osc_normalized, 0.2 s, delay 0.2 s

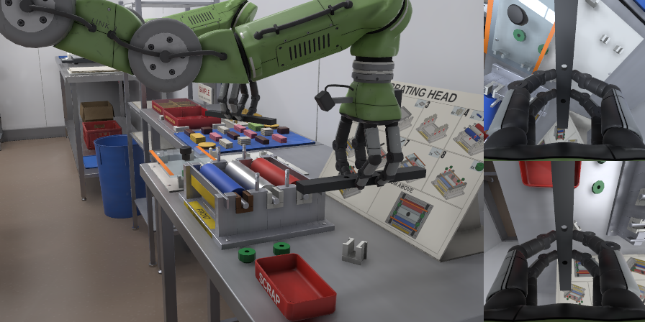R 553 -315 149, -1 1 -100, 1 100 1, 17, tips 19 -16 146, 18 17 146, -18 17 146, -18 -16 146. L 576 263 149, -1 -1 -100, 88 48 -1, 17, tips 18 16 145, 18 -18 146, -18 -18 146, -18 16 146. Base. Camera 98 -925 381, 36 89 -27, 93 -38 0

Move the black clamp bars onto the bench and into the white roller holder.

[0.061, -0.177, -0.157, 0.000, 0.000, 0.000, 0.96, 0.000, 0.000, 0.000, 0.000, 0.000, 0.000, 0.000, 0.000, 0.000, 0.000, 0.000, 0.000, 0.020, 0.042, -0.280, -0.008, -0.002, -0.318, 0.96, 0.000, 0.000, 0.000, 0.000, 0.000, 0.000, 0.000, 0.000, 0.000, 0.000, 0.000, 0.000, 0.000, 0.000, 0.000]
